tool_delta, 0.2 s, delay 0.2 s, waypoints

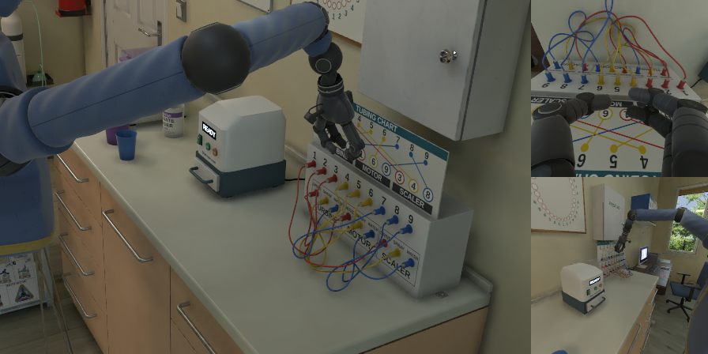R 230 719 1647, 26 95 17, -52 -1 86, 24, tips 0 -24 159, 15 22 160, -15 22 160. Base. Camera 1909, 2 44 90, 100 -5 0

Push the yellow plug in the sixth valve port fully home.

R499491495500500500499i500500500m500500500 B500500500
